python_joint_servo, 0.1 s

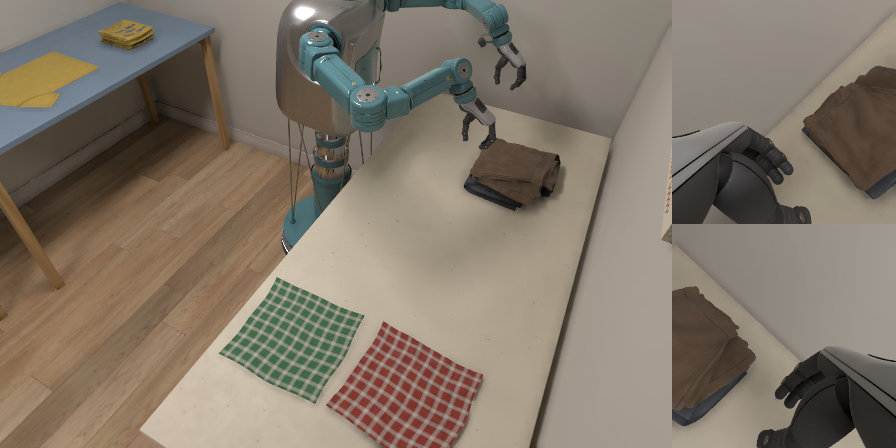R joints 90 43 -79 103 56 -83 65, 561 -194 1018, -6 1 -100, 99 -10 -6, 37, tips 15 21 125, 21 73 126, 4 73 125. L joints 94 43 -84 97 62 -72 52, 580 191 1016, -6 0 -100, -99 10 6, 38, tips 15 -20 124, 21 -73 125, 4 -73 125. Torso joints 311. Base. Camera 677 -1448 1852, -29 65 -71, 91 42 0
right.servo_j([1.573, 0.746, -1.378, 1.802, 0.980, -1.450, 1.141])
right.gripper.move(0.037)
right.move_thumb(0.015, 0.021, 0.125)
right.move_index(0.021, 0.073, 0.126)
right.move_middle(0.004, 0.073, 0.125)
left.servo_j([1.633, 0.747, -1.462, 1.698, 1.088, -1.262, 0.908])
left.gripper.move(0.038)
left.move_thumb(0.015, -0.020, 0.124)
left.move_index(0.021, -0.073, 0.125)
left.move_middle(0.004, -0.073, 0.125)
torso.move(0.311)
base.move(0.000, 0.000, 0.000)

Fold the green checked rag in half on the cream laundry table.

right.servo_j([1.585, 0.739, -1.368, 1.766, 1.019, -1.460, 1.106])
right.gripper.move(0.038)
left.servo_j([1.645, 0.736, -1.453, 1.667, 1.127, -1.284, 0.878])
left.move_index(0.021, -0.074, 0.126)
